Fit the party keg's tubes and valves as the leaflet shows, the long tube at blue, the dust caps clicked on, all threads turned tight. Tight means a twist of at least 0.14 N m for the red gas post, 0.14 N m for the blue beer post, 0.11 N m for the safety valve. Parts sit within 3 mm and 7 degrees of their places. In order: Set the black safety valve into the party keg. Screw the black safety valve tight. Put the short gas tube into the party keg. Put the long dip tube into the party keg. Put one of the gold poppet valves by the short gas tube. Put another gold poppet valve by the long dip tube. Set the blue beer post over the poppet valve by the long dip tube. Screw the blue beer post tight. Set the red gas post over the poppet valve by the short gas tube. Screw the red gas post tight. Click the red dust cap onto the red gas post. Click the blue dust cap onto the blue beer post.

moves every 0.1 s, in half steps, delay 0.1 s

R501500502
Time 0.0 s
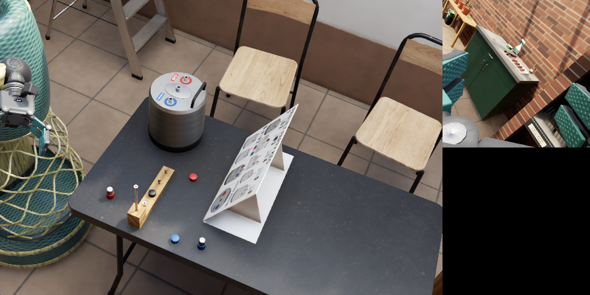C549 R402739447524507403411462475112e285721443

R501496502
R501484502e500486500
R500470500e500470500
R501460502e500460500
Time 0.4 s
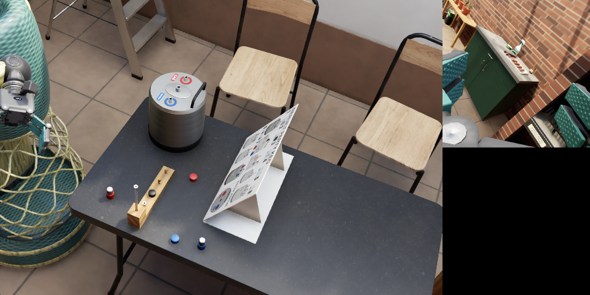C549 R402736447524507403411462475112e285720443

R499452503e498458501
R501448502e497456502
R500454500e498458501
R501460502e500460500
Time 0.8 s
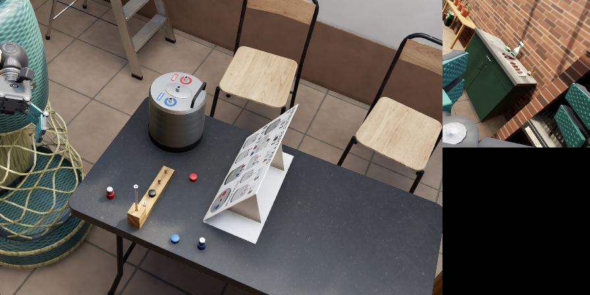C549 R402725447524507403411462475112e284711443

R501462502e500460500
R501462502e500460500
R500462500e500462500
R500462500e500462500
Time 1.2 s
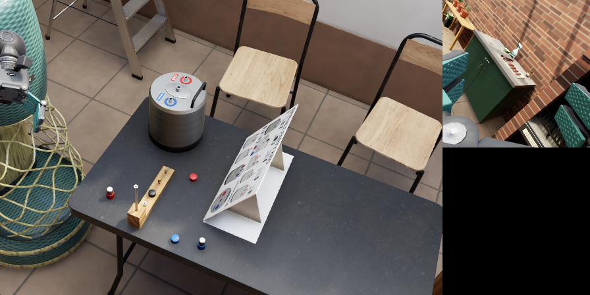C549 R402717447524507403411462475112e284702443

R501460502e500462500
R501462502e502462499
R501468502e501462497
R500476500e502466496
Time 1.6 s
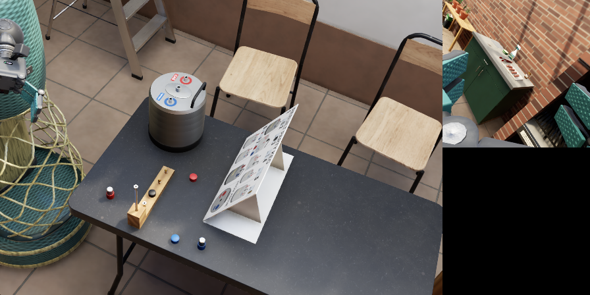C549 R402708447524507403411462475112e284693443

hold
R501498502
hold
hold
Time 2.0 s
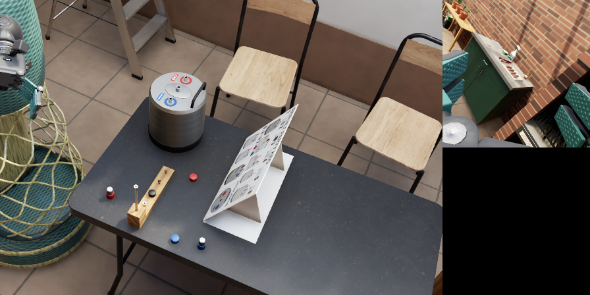C549 R402707447524507403411462475112e285689443

hold
hold
B500500509
B500500524
B500500541
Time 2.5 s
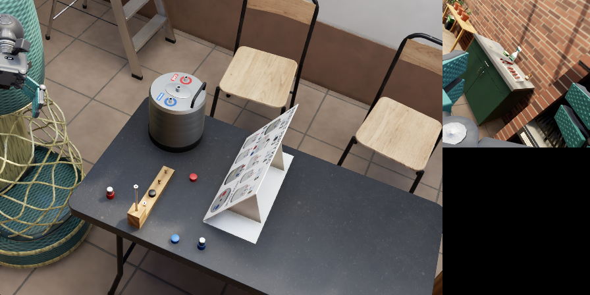C549 R405706448526507404411462473112e286689442

R506500503 B500500553
B500500559
R502498504 B500500560
B500500555
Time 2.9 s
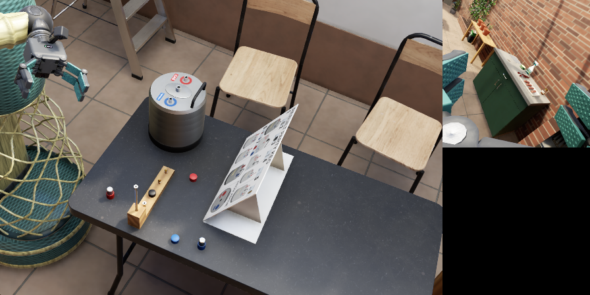C549 R429707463542507409417462459112e311689438

B500500543
B500500528
R496498499
R495498497
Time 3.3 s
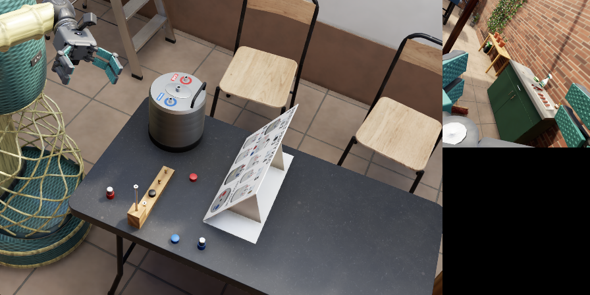C549 R445706476551507415422462450112e333689438

hold
R500500500
hold
hold
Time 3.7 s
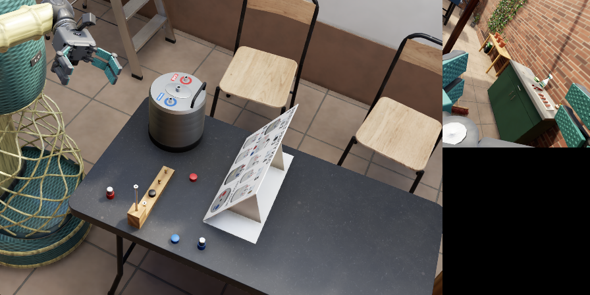C549 R444706475552507415422462450112e333689437

hold
hold
hold
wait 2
R502502502
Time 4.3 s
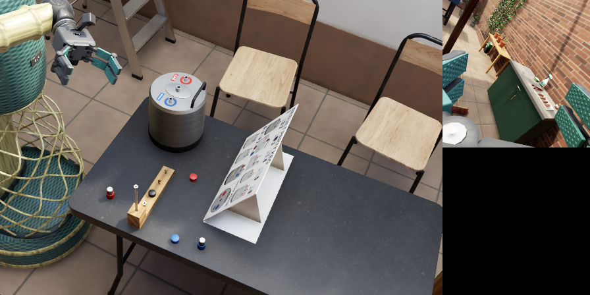C549 R444706475551507415422462450112e333689437

R505506503500498502500
R507508505501498504500
R510510506503498503500e511508495
R514514507503496505500e515512493
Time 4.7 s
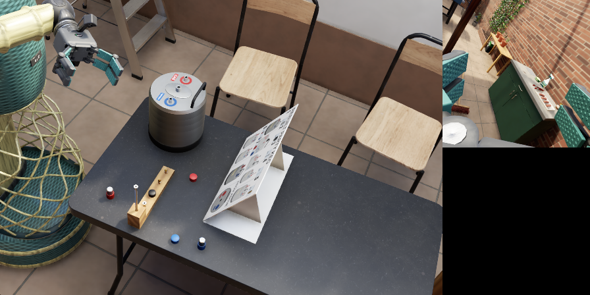C549 R445708476552508415423461449112e333689437

R516520507503494505500e514514491
R516522509503494505500e517512492
R519526510504494507500e519514492
R521528512504492509500e521518491
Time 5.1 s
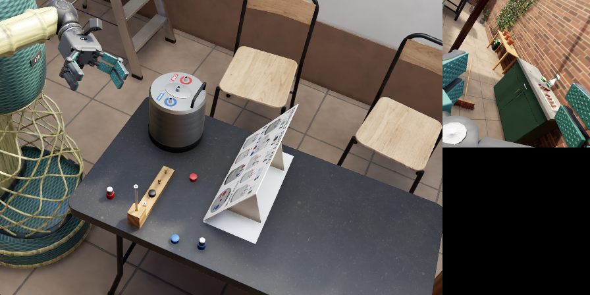C549 R448712477555513418427459445112e337692436

R523530511506492509500e522520489
R523534513506492509500e524522489
R526538515506490511500e524524489
R526540517507488513500e526526488
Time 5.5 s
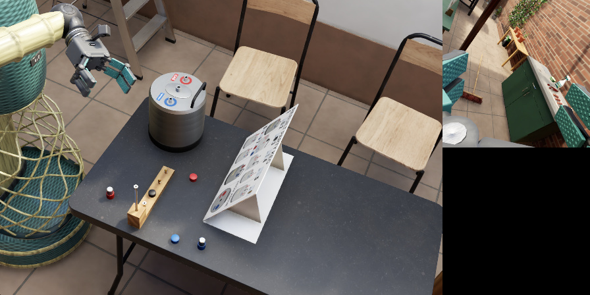C549 R454720480559521422434456439112e342696434

R526542517507488513500e526528486
R527546519509488512500e528532488
R527548519509488512500e528536486
R525548521509488512500e528536486
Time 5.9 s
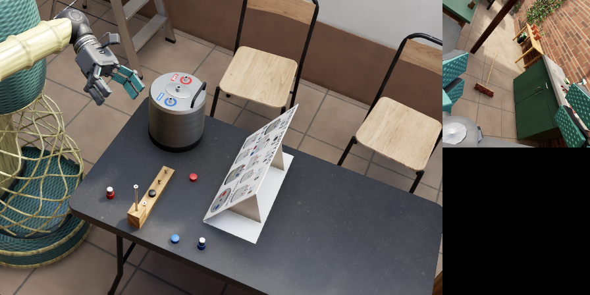C549 R460730484563531429444454431112e349702431

R523550522511488512500e528538486
R523552522511486512500e526542486
R524554523511486512500e526544486
R522554524511486512500e526546486
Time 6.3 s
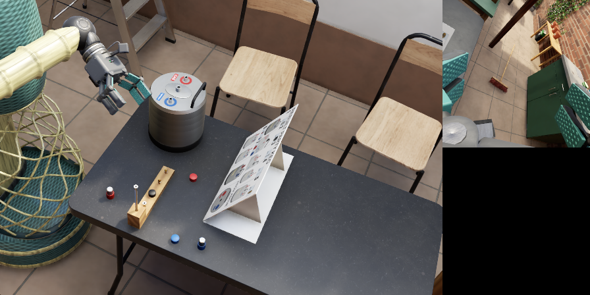C549 R465741488566542437455455423112e355710428

R522554526511486512500e526546486
R520554524511486512500e524548487
R518554527513486513500e522550487
R516552525513486512500e518548488
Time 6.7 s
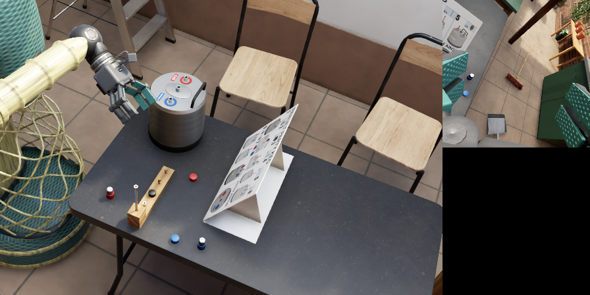C549 R469754494567554448468458415112e361720426

R514552526513486512500e516548488
R512552526513486512500e516552488
R511552524512486510500e514554491
R510550525514488509500e510552490
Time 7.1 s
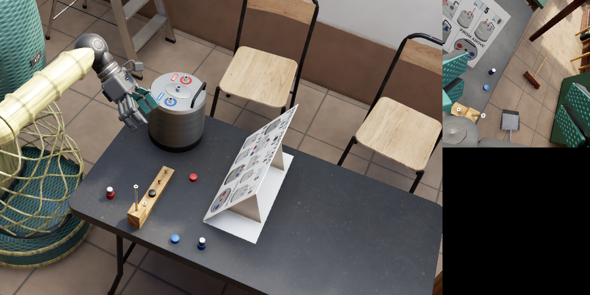C549 R473765499566564461481464409112e366731424

R507546523514488509500e508550492
R505546523512488508500e506552490
R505544521512488508500e505548493
R505542521514490507500e505548495
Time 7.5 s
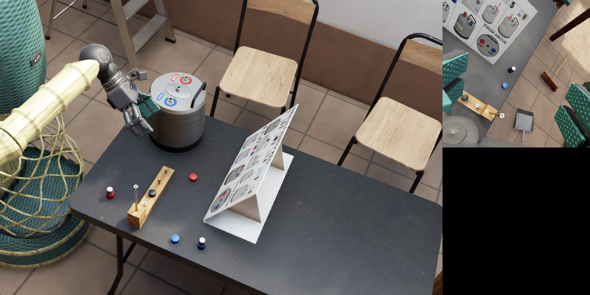C549 R474776504564572473491472404112e368742422

R504540520514490507500e503548495
R502538518511490506500e501548496
R502536518511492506500e501544496
R502534518511492506500e502542498
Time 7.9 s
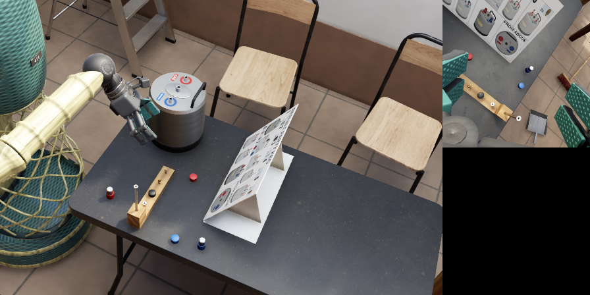C549 R475785508562577485499481402112e369753421

R501530516511492506500e497538497
R499528515509494504500e497536497
R499526513509494502500e495536497
R499524513509494504500e495530497
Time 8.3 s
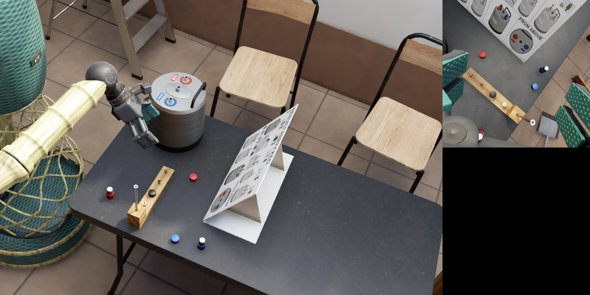C549 R475792512559580494505489401112e369761420

R498522511509494504500
R500518510507496503500e495526497
R498516509506498501500e496528499
R499514506506496501500e494524499
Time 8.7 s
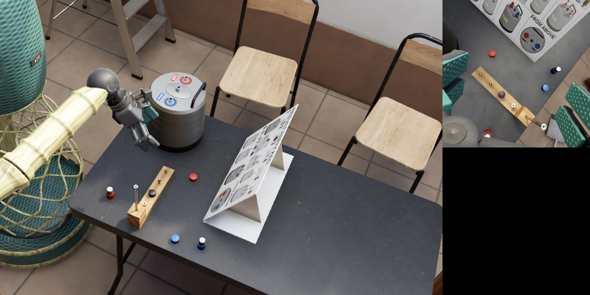C549 R475796514557582501509496400112e369768420

R499512506504496501500e493516497
R499512504502498502500e500514502
R499506504502500502500e498508498
R499504504502500502500e500510500
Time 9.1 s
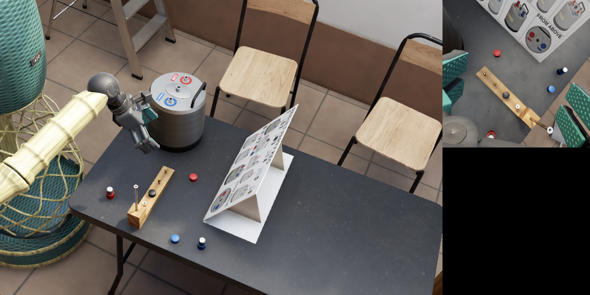C549 R475799515556582505511499401112e368772420

R500502502e500506500
hold
hold
hold
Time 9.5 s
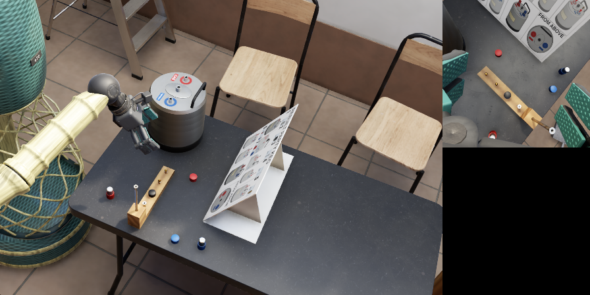C549 R475800515556583506511500401112e368773420

hold
R500530500501494504500
R502560498500488510460
R503570495498482517460
R501568496495478524460e513518505
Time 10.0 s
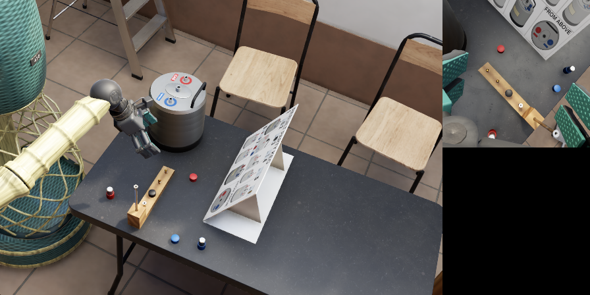C549 R475806515553585508515500401110e367775420

R501566496493476526460e523518509
R501564496493476524472e527514512
R501564496491476525500e532512513
R503562493491476523500e532512513
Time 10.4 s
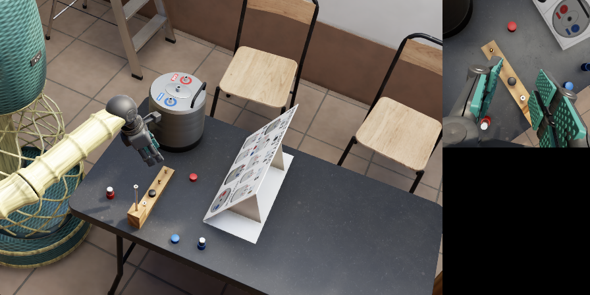C549 R475821513534593512533500406041e371778421

R505550493490478521500e534508515
R504538489490480519500e529506512
R503542493490480519500
R500556498488480519500
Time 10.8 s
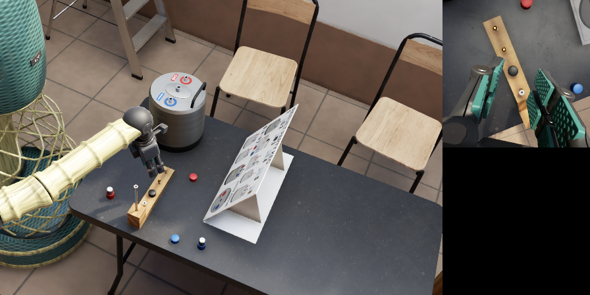C549 R476833511517598510549500413042e378780424

R498570502486478520500
R498578500487480517500e535524521
R500572500492488510500e522528516
R500560500497494503500e508524508
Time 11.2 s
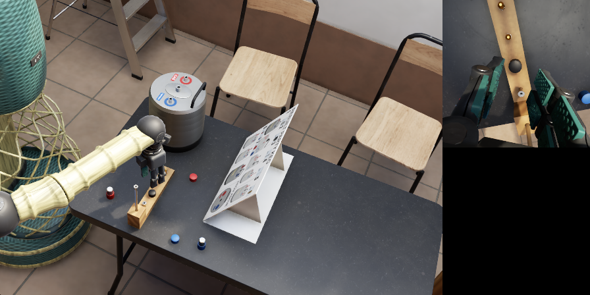C549 R476848511502600502562501422042e386784429

R500532502e501516504
R498510502
hold
hold
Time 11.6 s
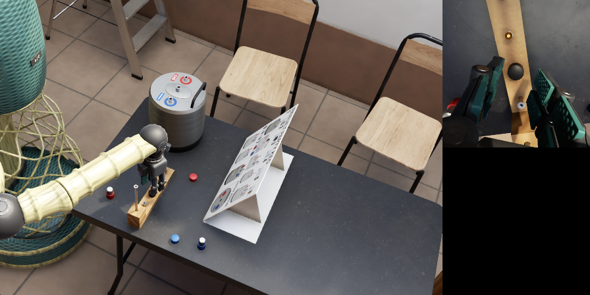C549 R476856511500600500564500423042e387787430

R500522500
R498546498
R498552500
R500544500
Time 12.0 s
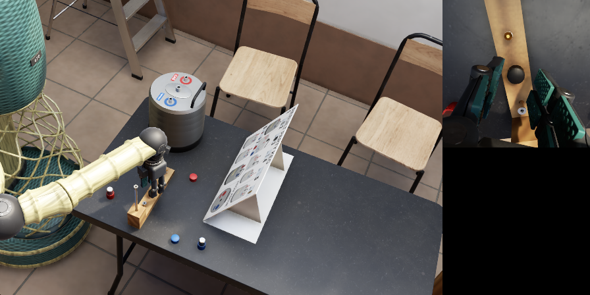C549 R475862511500600500564500423042e387789430

R500526500
hold
hold
R498498502500500500460
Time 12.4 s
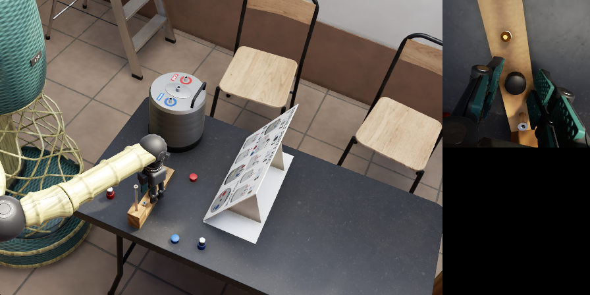C549 R475868511500600500564500423042e387791431

hold
hold
hold
hold
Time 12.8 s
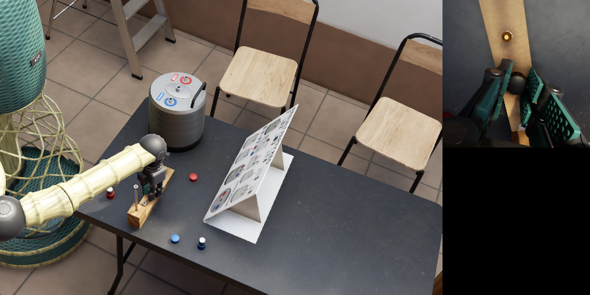C549 R475868511500600500564500423022e387791431

hold
R500466502e500492498
R501432504e503478497
R504412518498496500500e515468501
R509406533498492502500
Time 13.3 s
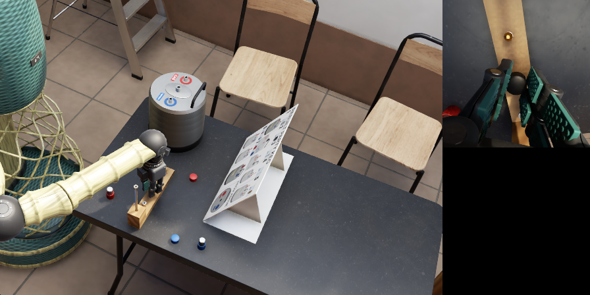C549 R475860511501600500564500423022e387789430

R515406550500488502500
R515414560500484500500
R517416568500482500500e556468531
R518420574500482500500e559472536
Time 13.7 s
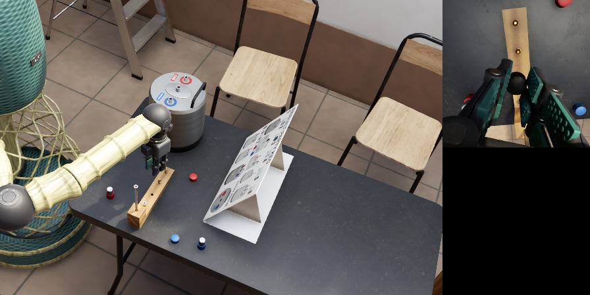C549 R478840521500600500571500429022e395780434

R519428578500482500500e562472542
R520432580500482502500e563472545
R520436582500482502500e567468553
R521440584500482500500e566470557
